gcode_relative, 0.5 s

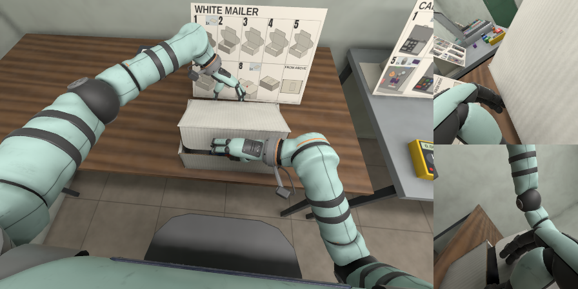R 333 14 138, 23 47 -85, 11 86 50, 40, tips 12 13 105, 18 66 106, 4 66 106. L 542 18 95, -24 0 -97, -7 100 2, 68, tips 12 1 105, 16 -80 106, 3 -80 105. Base. Head 6 54. Camera 129 7 568, 47 6 -88, 10 -100 -1

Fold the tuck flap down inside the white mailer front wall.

T1 G91 G1 X-0.1 Y0.3 Z-6.5 A0.5 B0.5 C-0.4 S39.6
T1 M100 (middle) -0.1 -1.1 -1.2
T2 G91 G1 X0.0 Y0.0 Z0.0 A0.0 B0.0 C0.0 S67.9
